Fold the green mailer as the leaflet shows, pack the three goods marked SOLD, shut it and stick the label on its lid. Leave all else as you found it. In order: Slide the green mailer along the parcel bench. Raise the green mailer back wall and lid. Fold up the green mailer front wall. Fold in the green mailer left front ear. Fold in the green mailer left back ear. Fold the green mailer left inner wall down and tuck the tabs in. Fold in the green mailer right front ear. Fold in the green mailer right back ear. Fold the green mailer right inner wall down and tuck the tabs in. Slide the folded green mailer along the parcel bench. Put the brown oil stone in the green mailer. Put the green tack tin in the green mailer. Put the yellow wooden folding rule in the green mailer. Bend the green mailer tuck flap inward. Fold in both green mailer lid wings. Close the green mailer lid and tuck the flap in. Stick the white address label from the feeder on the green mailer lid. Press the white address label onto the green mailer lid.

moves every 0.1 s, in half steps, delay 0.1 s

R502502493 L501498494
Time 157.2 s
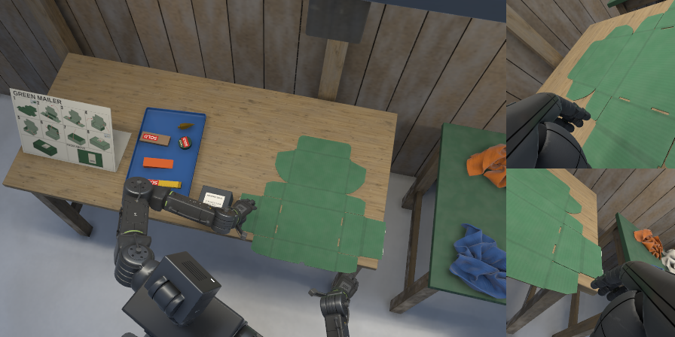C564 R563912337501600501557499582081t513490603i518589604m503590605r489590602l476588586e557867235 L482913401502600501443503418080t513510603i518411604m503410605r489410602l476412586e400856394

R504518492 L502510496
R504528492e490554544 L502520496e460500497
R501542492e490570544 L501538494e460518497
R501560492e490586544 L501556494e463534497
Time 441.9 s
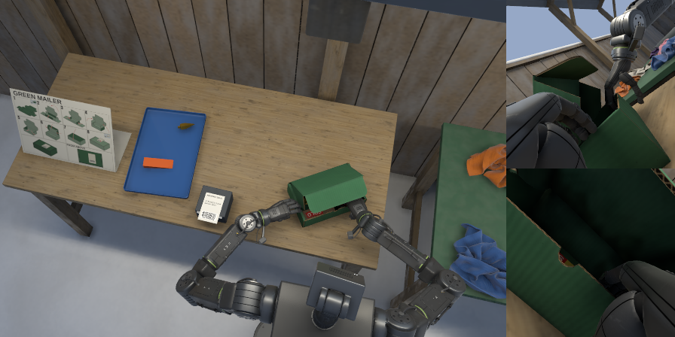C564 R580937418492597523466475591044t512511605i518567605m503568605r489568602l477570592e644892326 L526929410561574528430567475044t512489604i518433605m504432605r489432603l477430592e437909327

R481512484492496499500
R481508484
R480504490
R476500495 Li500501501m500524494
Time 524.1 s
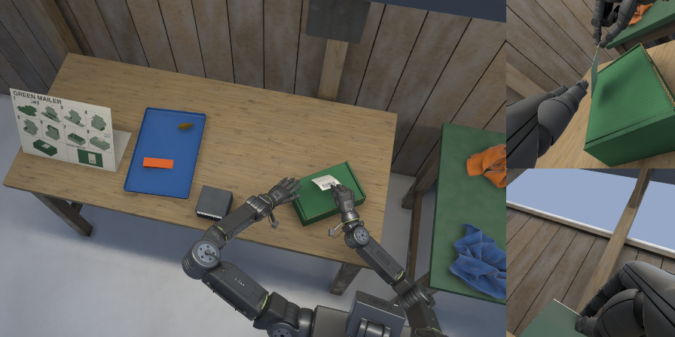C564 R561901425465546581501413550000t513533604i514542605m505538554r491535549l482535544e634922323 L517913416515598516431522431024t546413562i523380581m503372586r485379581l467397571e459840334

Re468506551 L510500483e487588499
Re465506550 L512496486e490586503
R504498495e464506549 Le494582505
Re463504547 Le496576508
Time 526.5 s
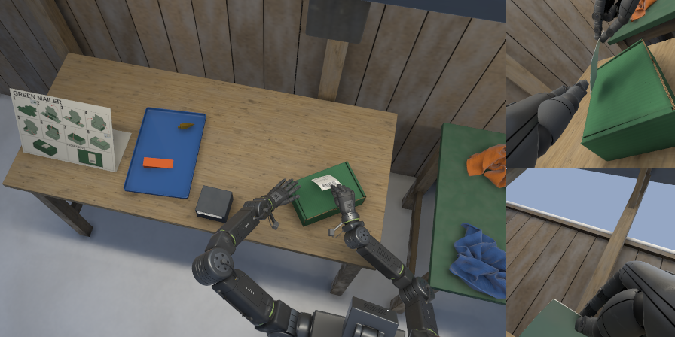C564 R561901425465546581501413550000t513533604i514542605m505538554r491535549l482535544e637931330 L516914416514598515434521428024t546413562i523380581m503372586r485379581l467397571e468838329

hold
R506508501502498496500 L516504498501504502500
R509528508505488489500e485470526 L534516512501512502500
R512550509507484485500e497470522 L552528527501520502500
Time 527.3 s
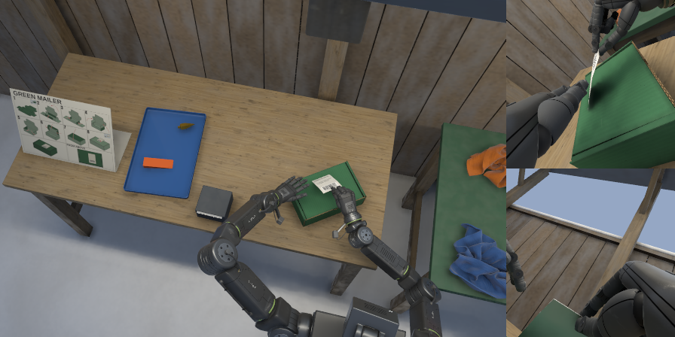C564 R563910426462546580492412547000t513533604i514542605m505538554r491535549l482535544e642931329 L524920422515598513425520436024t546413562i523380581m503372586r485379581l467397571e470845340

R512554476 L578544532502516499500
R511540482 L579546526
R508524487t500505498 L563544515
L544536505
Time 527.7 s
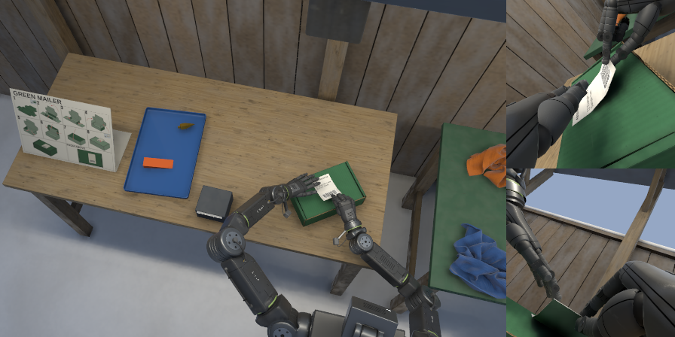C564 R564919423462547580491412547000t513533604i514542605m505538554r491535549l482535544e642937323 L535927428517598511419520445024t546413562i523380581m503372586r485379581l467397571e477852350

L524528499
L514520495
hold
hold
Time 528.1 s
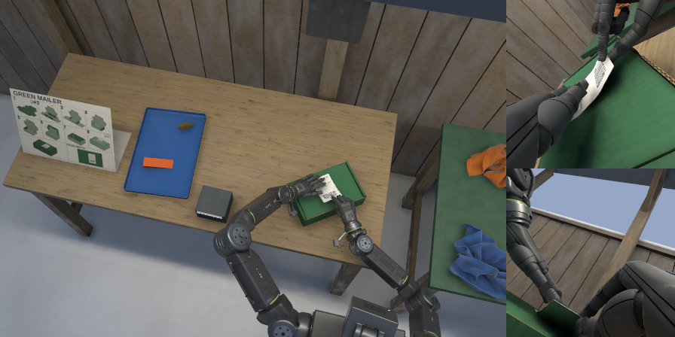C564 R564921422462547580491412547000t513533604i514542605m505538554r491535549l482535544e642937322 L539933430517598512419521445024t546413562i523380581m503372586r485379581l467397571e480856354

hold
R505498496t501505499i501495498 L508500494
Rt500502499i500498499
R503496498t500499500i500501500 L508502494
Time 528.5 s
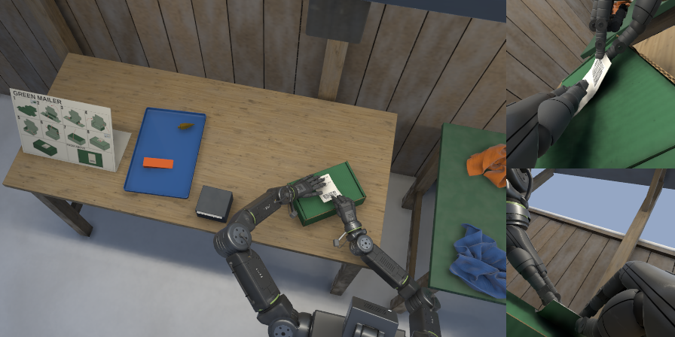C564 R564920422462547580491412547000t513533604i514542605m505538554r491535549l482535544e642937322 L540933430517598512419521445024t546413562i523380581m503372586r485379581l467397571e480856355

R503496498i500501500
R503496498t500498500i500502500
Rt500497500i500503500
Rt500495500i499505500
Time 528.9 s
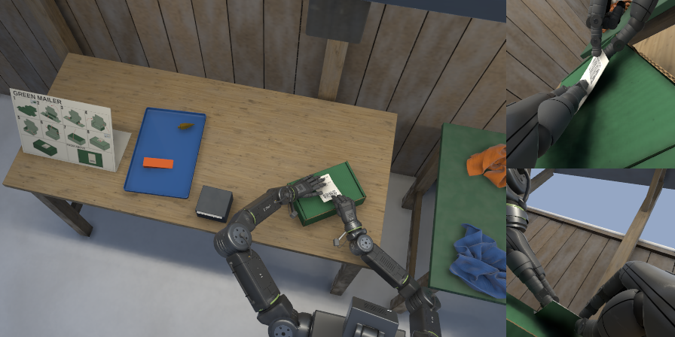C564 R564920423462547580491412547000t513532604i514544605m505538554r491535549l482535544e643937323 L540934430517598512419521445025t546413562i523380581m503371585r485379581l467397571e480857355

R505500496t500490500i499510500m500499503r500499502l500498502 L505498494m501500500
Rt500489500i499509500m500500503r500498503l500499502
Rt500490500m500501504r500498503
Rm500501503r500499503l500500501
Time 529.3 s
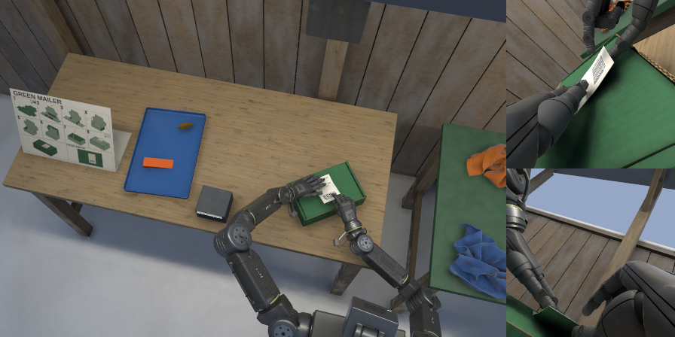C564 R564920423462547580491412547009t513523604i513552605m505537557r491534550l482534546e643937323 L540934430517598512419521445025t546413562i523380581m504371585r485379581l467397571e480857355

Rm500500502l500500501
Rm500500502r500500502l500500501 Lm499500500
Rt500501500l500500501
Rr500500501l500500501
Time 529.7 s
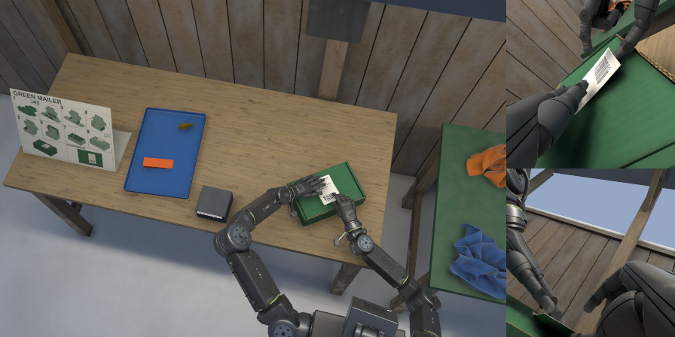C564 R564920423462547580491412547017t513517604i513555605m505538560r491533553l481534547e643937323 L539934430517598512419521445025t546413562i523380581m504371585r485379581l467397571e480857355

Rt500502500m500500501r500500501l500500501
Rt500502500m500499501l500500501
Rt500503500r500501501l501500501
R505502494 L508500494
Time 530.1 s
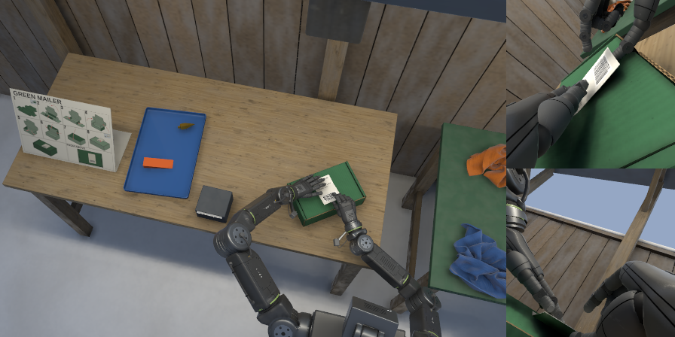C564 R564920423462547580491412547015t513519604i513555605m505538561r491533555l481534548e643937323 L540934430517598512419521445025t546413562i523380581m503371585r485379581l467397571e480857355

R506502488t499502500m500499501l501500501 L508502494
R510502480t499502500 L508502494
R515500469m500500501
R521498457l500499501 L507500492m500501501
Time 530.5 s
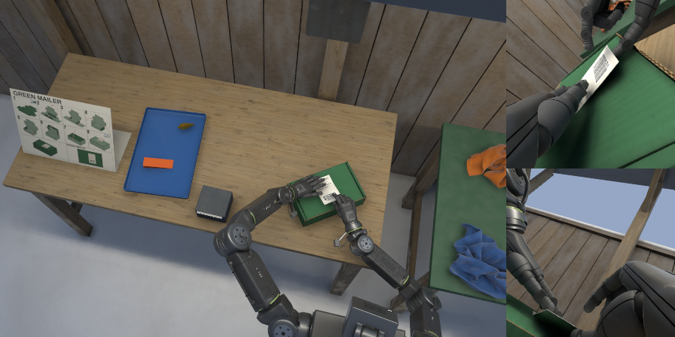C564 R564920422462547580491412547011t512521604i513555605m505536562r492534555l482534549e643937322 L540934430517598512419521445025t546413562i523380581m504370585r485379581l467397571e480857355

R524494448
R521496455e489498508 Lm500502502
R513498471
Lm500502502
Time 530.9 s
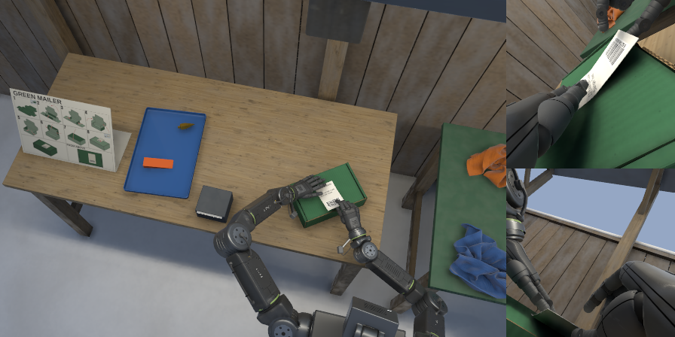C564 R567919415462546580491412547011t512522604i513555605m505537563r491534555l482533550e649938319 L540934430517598512419521445025t546413562i523380581m503370584r485379581l467397571e480857355

Rt501500500 Lm500502503
Rt501499500
hold
Lm500502503r500500501
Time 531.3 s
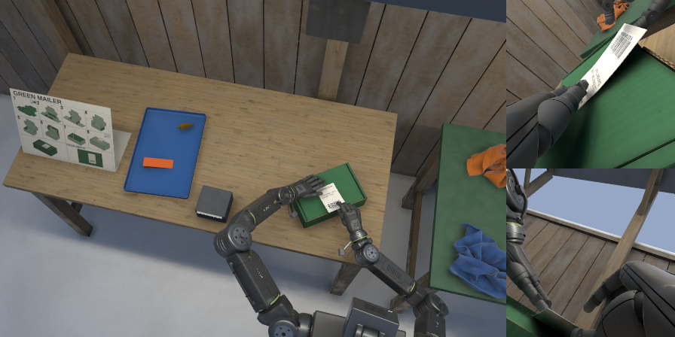C564 R568918413462547580491412547011t513522604i513555605m505537563r491534555l482533550e649939318 L540934430517598512419521445025t546413562i523380581m504370585r485379581l467397571e480858355

R505502496 Lm500502502
R508502497 Lm500503503
R509502498 Lm500505505
Lm500502502
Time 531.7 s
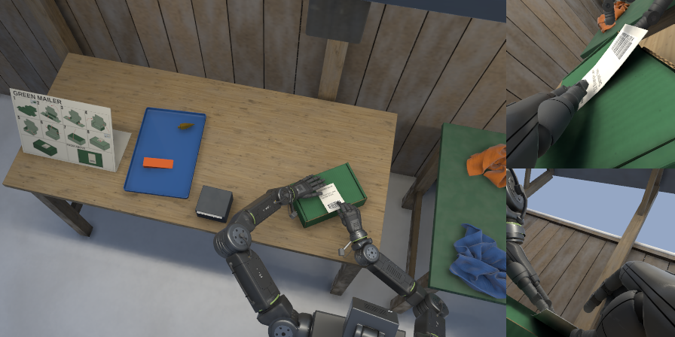C564 R568918413462547580491412547012t513521604i513555605m505537563r491534555l482533550e649939318 L540934430518598512419522445025t546413562i523380581m504371586r485378582l467397571e479858355

R506502498 Lm500501500
Rt499500500
hold
Lm500501499
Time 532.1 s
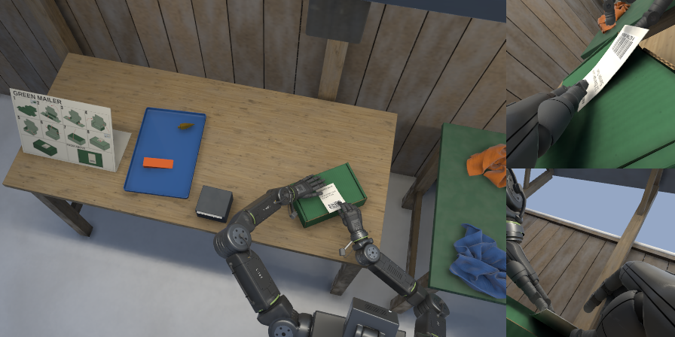C564 R569918413462547580491412547012t513521604i513555605m505537563r491534555l482533550e649939318 L540934430518598512419522445024t546413562i523380581m504372587r485379582l467397571e479858355

Ri500499500 L505498494m500501499
Ri500496500 L509488488m500501499
L510474483m500501499
Ri500496500 L498460477m500501498
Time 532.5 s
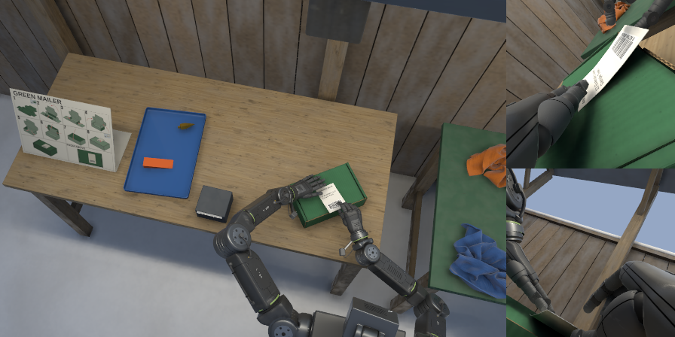C564 R569918413462547580491412547011t512521604i513554605m505537563r491534555l482533550e649939318 L540934430518598512419522445024t546413562i523380581m503372587r485379582l467397571e479857355

Ri500496500 L481452474m500501499
Ri500496500 L458450469m500498497
Ri500496500 L440454465m500498499
Ri500496500 L431462464
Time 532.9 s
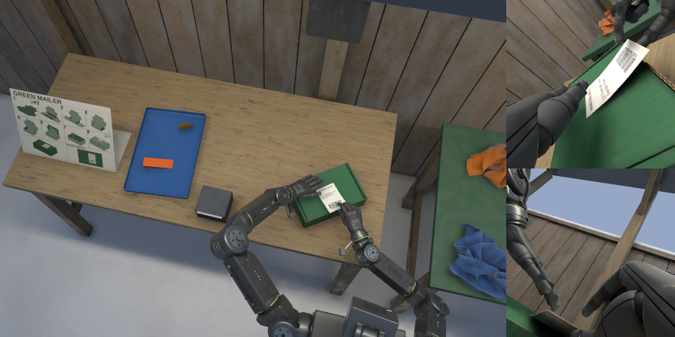C564 R569918413462547580491412547009t512521604i513549605m505537563r491534555l482533550e650939317 L537927427517598512419521445023t546413562i523380581m504373587r485379582l467397571e477852350

Ri501496500 L435472466m500499500
Ri501495500 L455484473
Rt501505499i501497499m500500499
R503502498t501509498i501495497m500500497r500500498l500500498 Lm500500499
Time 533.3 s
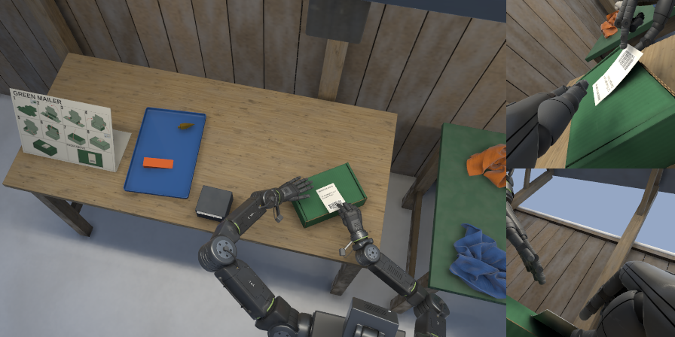C564 R569918413462547580491412547006t512521604i514544606m505537563r491534555l482533550e650939318 L526922422518598512419522445025t546413562i523380581m503371586r485379582l467397571e469851342

Rl501500498 Lm500501500
Rt500506499i500496499m500500497r500500497 L505498494
Ri500498500m500500497l501500498
Rr500500498 Lm500499500
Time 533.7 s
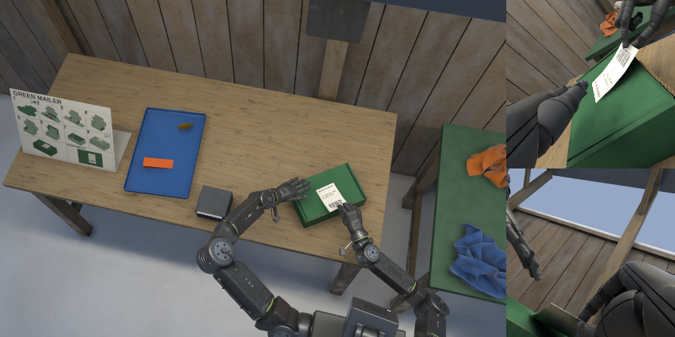C564 R569918413462547580491412547000t513529603i515540603m505537560r492534553l483533548e650939318 L524922422517598512419521445024t546413562i523380581m503372586r485379582l467397571e468851341

Rt501503500i501497499m500500497r500500498l500500498
Rt501504499r500500498l500500498
Ri501496499m500500497r500500498 Lm500500499
Rr500501498l500501499 L510498493
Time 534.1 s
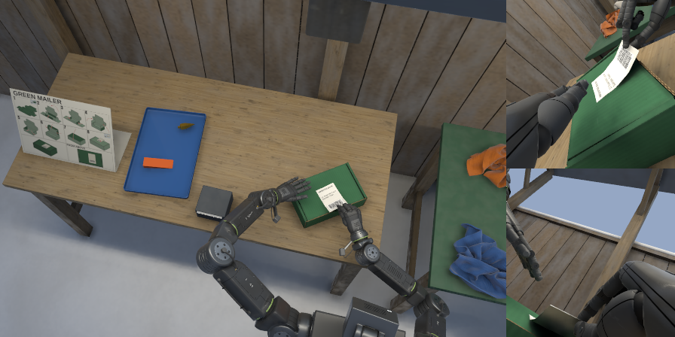C564 R568918413462547580491412547000t513529603i515539604m505537556r492534551l482533546e649939318 L524922422517598512419521445025t546413562i523380581m503371585r485379582l467397571e468851341

Rt500504499i500495498m500501499l500501499 Lm500499498
Lm500499498
Rt500505499r500501499l500501499
Rt501505499
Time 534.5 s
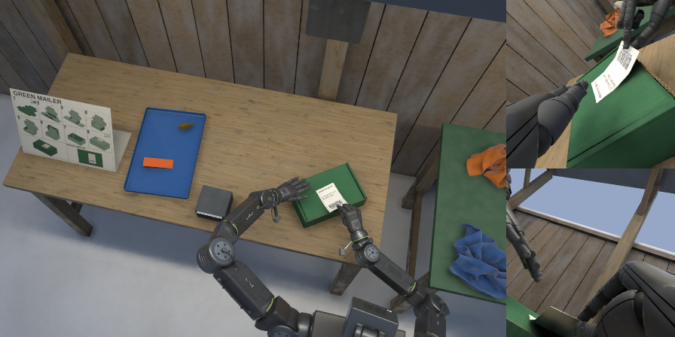C564 R568918413462547580491412547000t513529604i515539604m505538554r492534549l482534544e649939318 L525922422517598512419521445024t546413562i523380581m503372588r485379582l467397571e468850341

hold
hold
hold
hold
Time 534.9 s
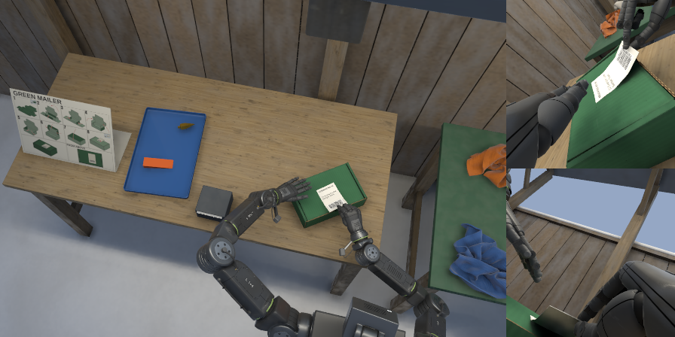C564 R568918413462547580491412547000t513529604i515539604m505538554r492535549l482535544e649939318 L525922422517598512419521445024t546413562i523380581m503373588r485379582l467397571e468850341

hold
hold
hold
hold
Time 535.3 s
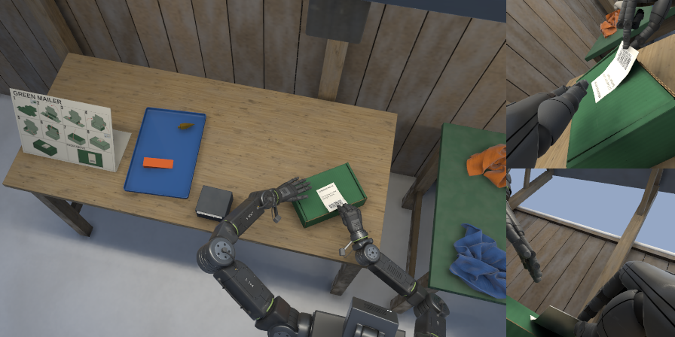C564 R568918413462547580491412547000t513529604i515539604m505538554r492535549l482535544e649939318 L525922422517598512419521445024t546413562i523380581m503373588r485379582l467397571e468850341

hold
hold
hold
R500490500
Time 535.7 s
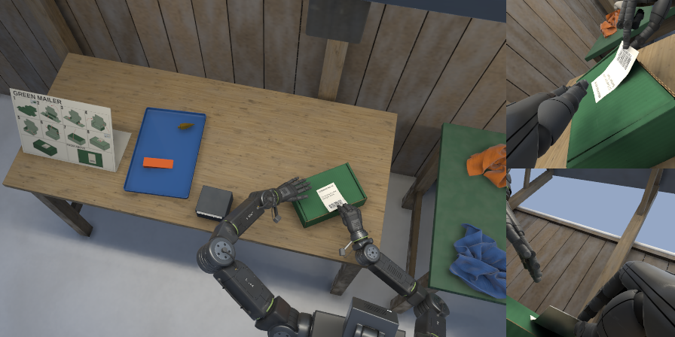C564 R569918413462547580491412547000t513529604i515539604m505538554r492535549l482535544e649939318 L525922422517598512419521445024t546413562i523380581m503373588r485379582l467397571e468851341

R495476506
R489460515
R487452527e457442576
R484448536e457430584
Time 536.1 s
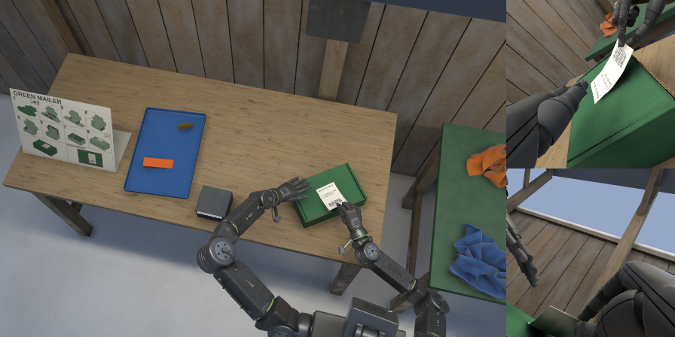C564 R567915415462547580491412547000t513529604i515539604m505538554r492535549l482535544e649937320 L525922422517598512419521445024t546413562i523380581m503373588r485379582l467397571e468851341

R485448541
R484458542
R486472538
R490494527 L509500496
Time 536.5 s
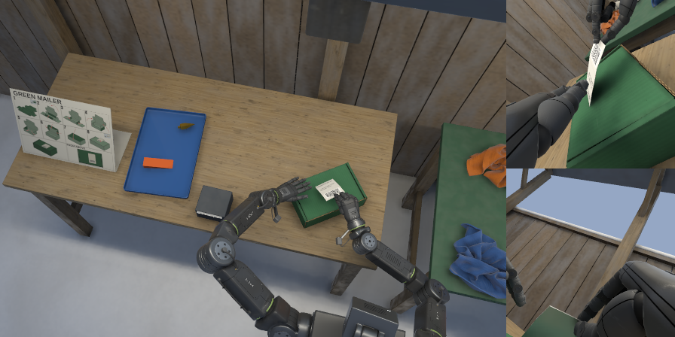C564 R564907421462547580491412547000t513529604i515539604m505538554r492535549l482535544e648928329 L525922422517598512419521445024t546413562i523380581m503373588r485379582l467397571e468851341

R496514515 L516502501
R504534499 L529506506
R509552486 L544512510
R513562478 L558518515
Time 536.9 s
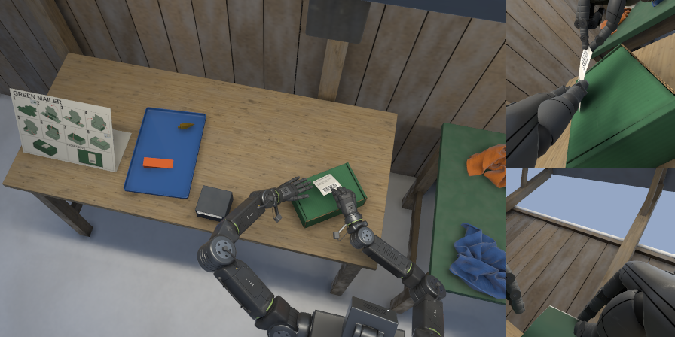C564 R562907425462547580491412547000t513529604i515539604m505538554r492535549l482535544e645927331 L526923423517598512419521445024t546413562i523380581m503373588r485379582l467397571e469851342

R512562476 L565524517
R512556479 L565530517
R510546483 L558534515
R506530488 L547534510
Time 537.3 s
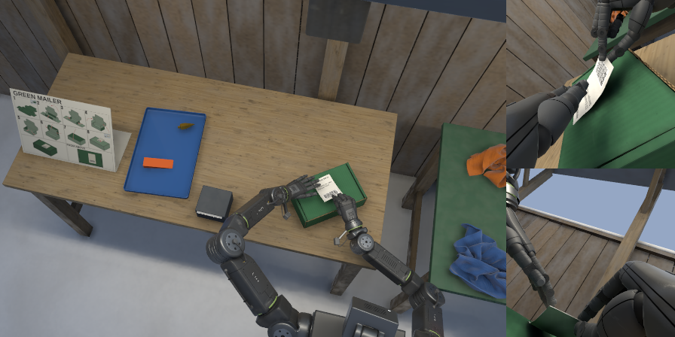C564 R564917422462546580491412547000t513529604i515539604m505538554r492535549l482535544e645934325 L534926426517598512419520445024t546413562i523380581m503373588r485379582l467397571e476851349

R504516492 L534530505
L522520499
Ri501495498
hold
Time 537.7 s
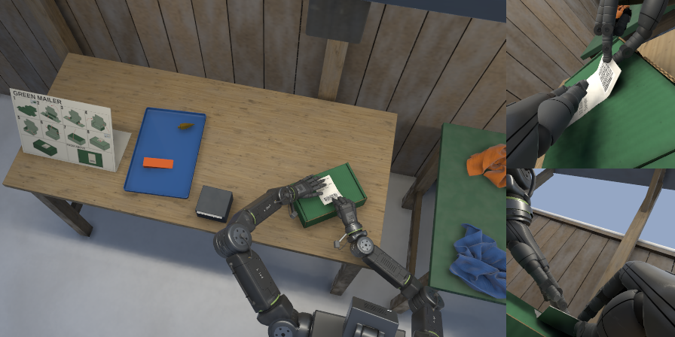C564 R565921421462547580491412547000t513529604i515539604m505538554r492535549l482535544e645936323 L540932429517598511419521445024t546413562i523380581m503373588r485379582l467397571e480854354

hold
L508506494
L506512495
R503502498 L506518495
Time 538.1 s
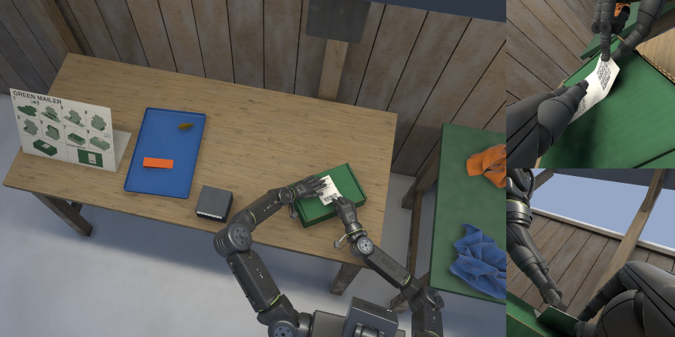C564 R565920421462547580491412547000t513529604i515539604m505538554r492535549l482535544e645936323 L540932429517598512419521445024t546413562i523380581m503373588r485379582l467397571e480855354

L506518495m500499499
L506516495m500499499
L506514495m500501500r500500499
Li500500501m500503502
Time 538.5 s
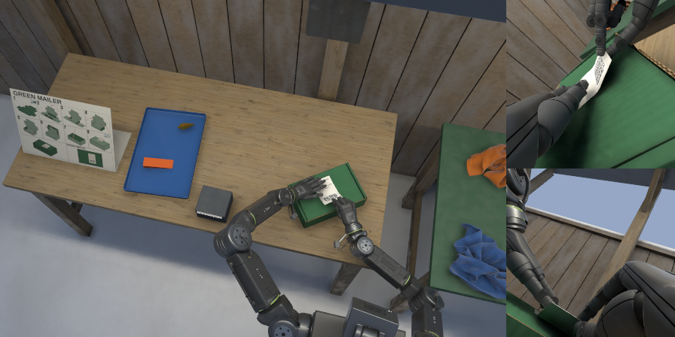C564 R564920421462546580491412547000t513529604i515539604m505538554r492535549l482535544e645936323 L540935429518598513419522445025t546413562i523380581m504370584r485378582l467397571e480857355

Lm500503502r500501501
Lm500502502
Li499501501
Li499502502
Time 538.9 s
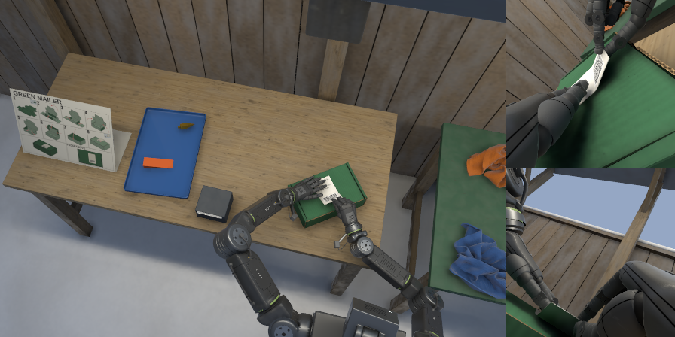C564 R564920421462546580491412547000t513529604i515539604m505538554r492535549l482535544e645936323 L540935429518597513419523445026t546413562i523378580m504369582r485377580l467397571e479858355

Li499501501m500503503r500502503
Rt500503499i500498499 L505508494i499502502m500503504
R503500498t500501500i500501500 L504512495i499501501r500503503
R503498498t500499500 L504514495i499502502m499503505r500502502
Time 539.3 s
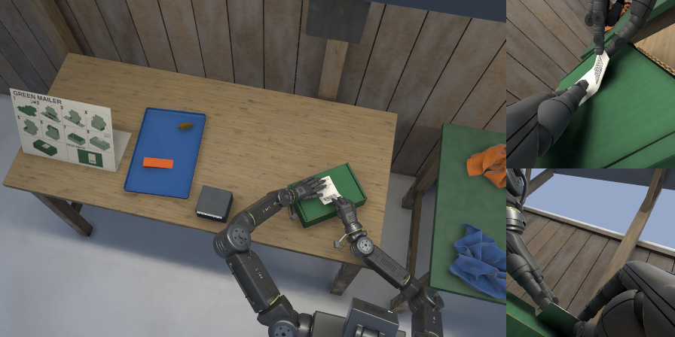C564 R564921421462547580491412547000t513529604i515539604m505538554r492535549l482535544e645936323 L540935429519597513419523445026t546413562i523379581m504369582r485377580l467397571e479858355

R503496498t500498500i500502500 L504516495i500501501r500502503
Rt500497500i500502500 Li499502502m499505506r500503504
R503498498t500497500i499503500 Li500502501m500506507
R505498496t501493500i499512501m500499503r500500502l500499502 Li500503502m500507508r501503503
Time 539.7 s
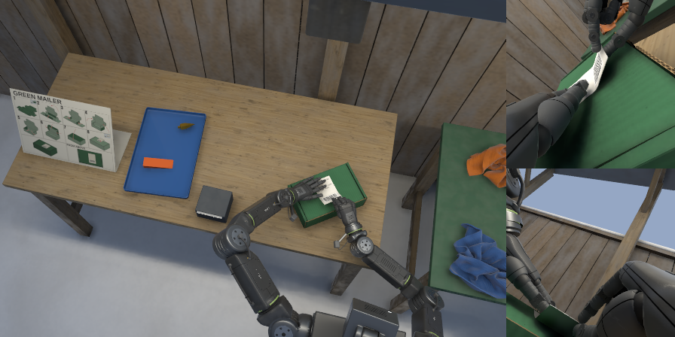C564 R564920421462546580491412547001t512526604i515541604m505538554r492535549l482535544e645935324 L540936429520597514420524446027t546413562i522378580m504368582r485376580l467397571e478859355

R507500492t501493500i499512501m500499505l500499503 Li500502501m500508509r501503503
R509502486t501494500i499511501m500500502r500499505 Li500502501r501504504
R511504477t501497500m500499503 Li500501499m499509510r501505506
R515502467m500499503r500499504l500500501 Li499501499
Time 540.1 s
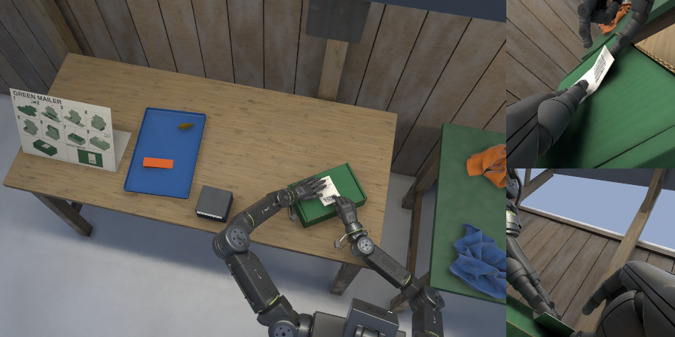C564 R565920421462546580491412547014t512518605i514552605m505537558r492535551l482534546e645935323 L540936429520597514420525446027t546413562i523378580m504368582r485377580l467397571e478860355

R521500455t500501499l500500501 Li499500498m499510511r500505506
R520502460t500504500m500500502l500500501 Li499500498m499511511r500506506
Rt499505500l501499503 Li500499496m500511512
Rt500505500m500501501 Lm500511512r501506506
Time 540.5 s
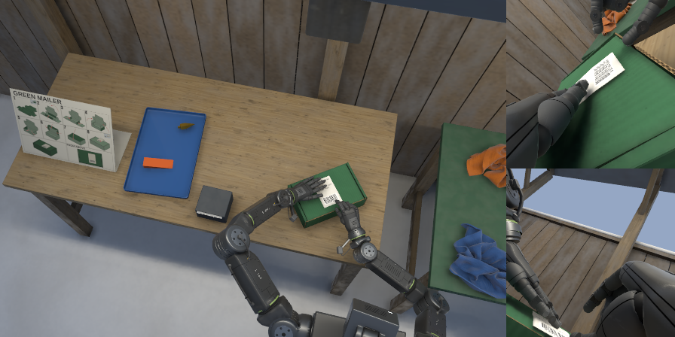C564 R567919414462546580491412547014t513518604i513555605m506536561r492534555l482534547e649936320 L540936429520597515420525446026t546413562i522378580m503369583r484377581l467397571e478860355

R503504498 Li501498495m500512512
Li500501502r502506506
Li500502504m500513513r502506507
R508500497 L502512493i500503505
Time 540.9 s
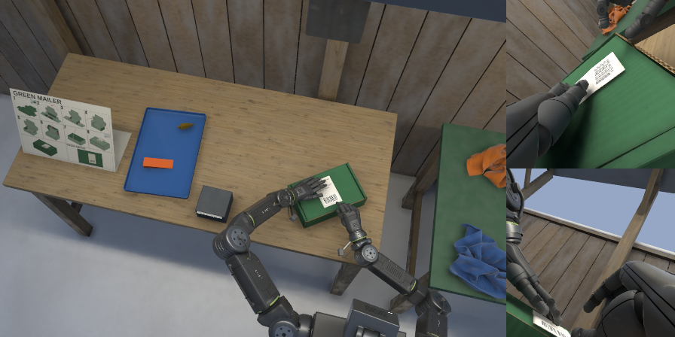C564 R568919413462546580491412547010t513523604i513555605m506537562r492534555l482533550e650937320 L540936429520597515420525446027t546413562i523377576m504369583r485378581l467397571e478860355

R525488484e490486520 L502498493m499514513r501506507
R549474469e517480513 L504482492e506514508
R566462459e536472506 L509472481m499514513e504504505
R574458453 L514470468
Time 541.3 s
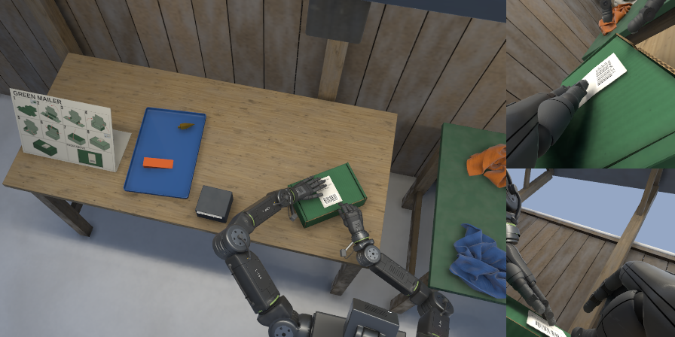C564 R570918412462547580491412547010t513523604i513555605m506537562r492534555l482533550e653936318 L541935429520597514420524446024t546413562i523379581m504372586r485380584l467397571e478859355

R577454449 L523478443m500509508r501504504
R575458450 L531492430m501507506r500497497
R557472463 L529510441m501505504r499495495
L523526463m501503503
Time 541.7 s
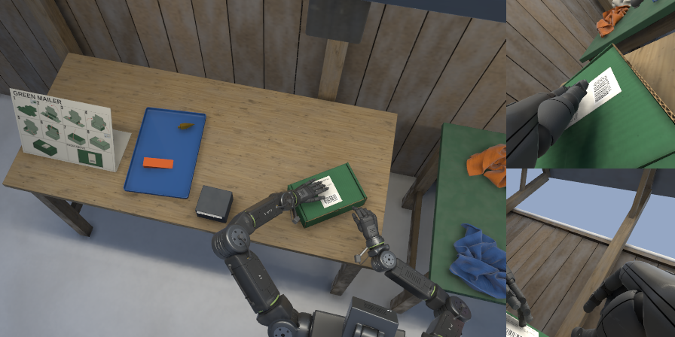C564 R582910404462547580490412547010t513523604i513555605m506537562r492534555l482533550e666931313 L542931423518598513419522445019t546413562i523379581m503382595r486384588l467397571e479852352

L513538483m502502502r499497497
L507544492m503501502
L506540495m504503503r500499499
Lm505504504
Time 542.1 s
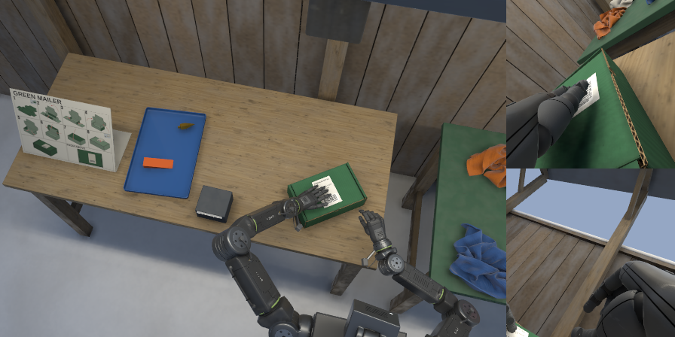C564 R585908402461546580490412547010t513523604i513555605m506537562r492534555l482533550e670929312 L544934419519597514420523445024t546413562i523379581m500373588r485378582l467397571e479854352

Lm505507507r500503503
R506504501 L506514498495502506500m505507507r500503503
L506496498r500503502
L506480495m505508508r500502502
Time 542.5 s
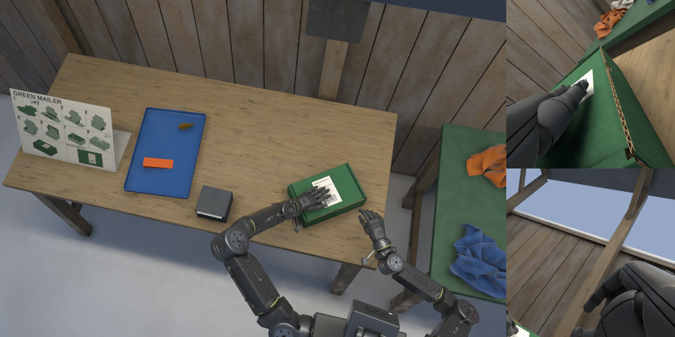C564 R585908402461547580490412547010t513523604i513555605m506537562r492534555l482533550e670929312 L544936419520597515420525445026t546413562i523378580m502369583r485377580l467397571e477856353

L509468486i499501502r500502502
L514464472m504507507
L520474450m502507506
L528488437m499501501r500499500
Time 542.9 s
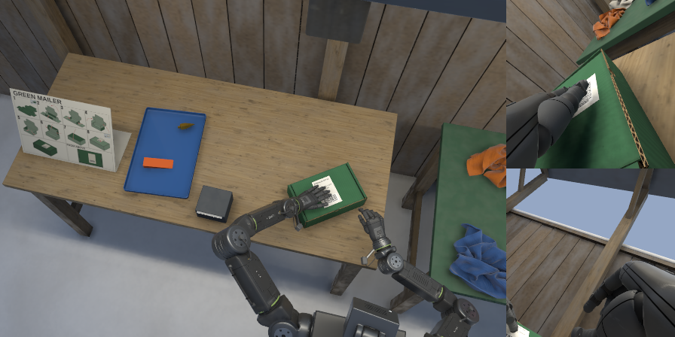C564 R585908403462547580491412547010t513523604i513555605m506537562r492534555l482533550e670929311 L544933418518598513420522445023t546413562i522379581m507375589r485379582l467397571e479851351

L527510445i501500499m497497497
L521526467m497495496
L512538486i500500499r500500499
L508540494m499497498
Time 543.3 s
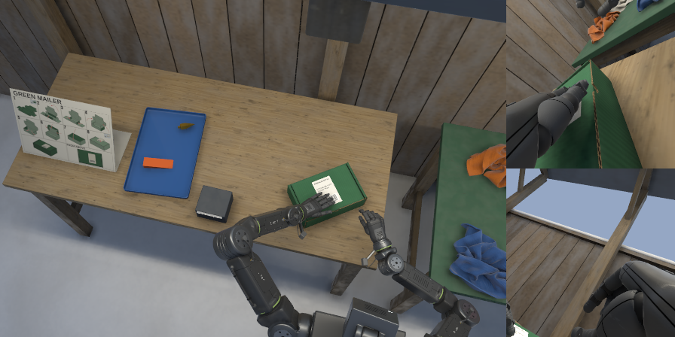C564 R586908402462546580491412547010t513523604i513555605m506537562r492534555l482533550e670929311 L547933410517598513419521445023t546413562i523380581m505375589r485378582l467397571e481847350

L506532495r500499498
Lm500502502r499500500
Li500501502m500502503r500502502
L507514500i500502503m500504505
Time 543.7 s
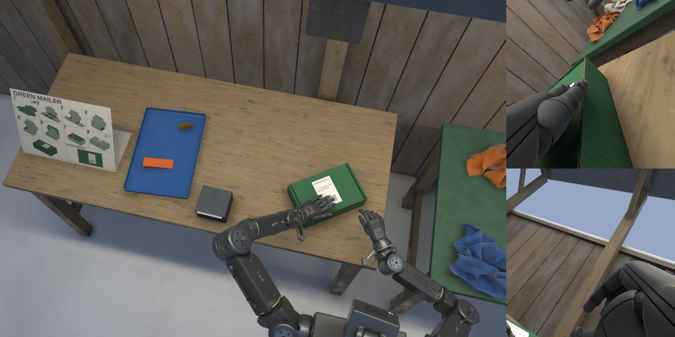C564 R585908402461546580490412547010t513523604i513555605m506537562r492534555l482533550e670929312 L548937410519597514420524445028t546413562i522378578m504367581r485376579l467397571e479851352

Li500503504
Lm500505506r501503504
Li501503504m500506507r501503503
Li501503504r501503503
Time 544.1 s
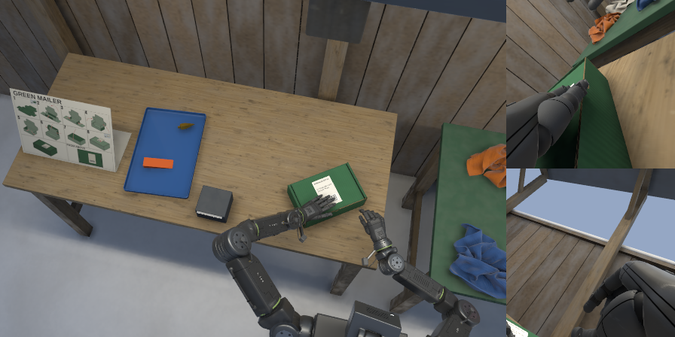C564 R586908402461546580491412547010t513523604i513555605m506537562r492534555l482533550e670929312 L548937410520597515420525445027t546413562i522378579m503368581r484376579l467397571e479853352

L504504499i500504505m501507508r501504503
L503486498r501504503
L503464498m500507508r500503502
L503446498m500507508r500502501
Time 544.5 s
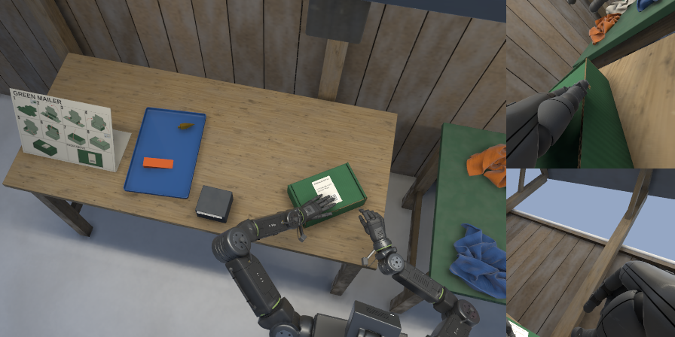C564 R586908402462547580490412547010t513523604i513555605m506537562r492534555l482533550e670929312 L548936410520597515420525445025t546413562i523379581m504370584r485378582l467397571e479852352

L482430486i499500500r499499497
L444424464i500498498m500499499
L413424445m500496496r500497497
L391426433m500496495r500497497e395514398
